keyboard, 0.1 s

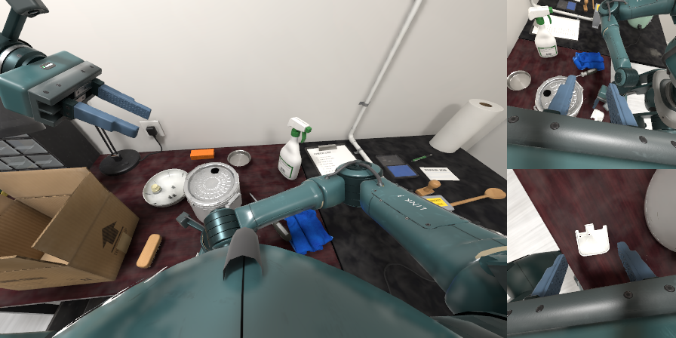R -126 505 147, -33 94 7, 20 0 98, 74. L -198 154 254, 81 58 4, 5 1 -100, 46. Base. Head -2 47. Camera 578, 0 74 68, 100 0 0

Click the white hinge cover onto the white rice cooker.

-
